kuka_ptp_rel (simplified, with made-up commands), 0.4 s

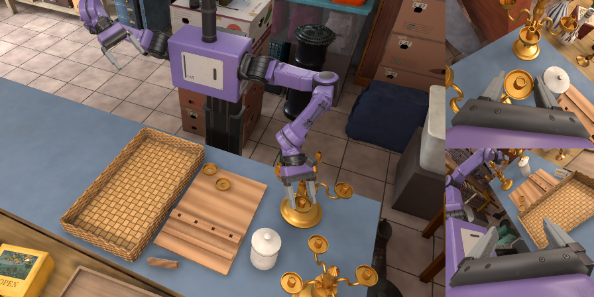R joints 142 68 80 110 119 88 -34, 399 -152 434, 17 74 -66, 88 -41 -24, 94. L joints 139 78 43 94 40 76 40, 586 577 202, 54 45 -71, 64 -77 0, 59. Torso joints 831. Base. Camera 1272 596 1101, -64 -28 -72, -40 92 1

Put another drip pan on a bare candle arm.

R: PTP_REL {A1 -0.02, A2 -0.08, A3 0.00, A4 -0.04, A5 0.01, A6 -0.03, A7 0.02}
L: PTP_REL {A1 -0.17, A2 -0.37, A3 0.00, A4 -0.44, A5 0.58, A6 0.06, A7 -0.36}
L: GRIP(75.5)
